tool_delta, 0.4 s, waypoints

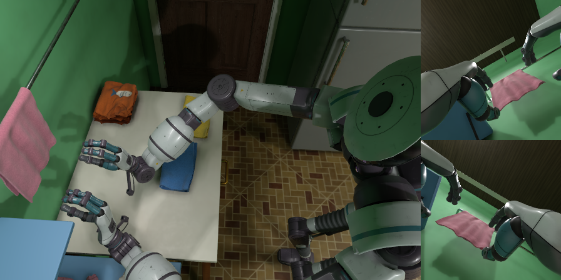R -399 869 570, -89 -44 -9, 45 -88 -14, 62, tips 21 17 153, 30 99 155, 6 99 155. L -409 867 395, -88 -43 21, -45 89 -8, 61, tips 21 -17 153, 30 -99 155, 6 -99 154. Base. Camera 1963, 1 81 59, 100 -1 0

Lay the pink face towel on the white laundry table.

R479506606493499499501t500500500i500500500m500500500 L484500606507500501499t500500500i500500500 B500500500
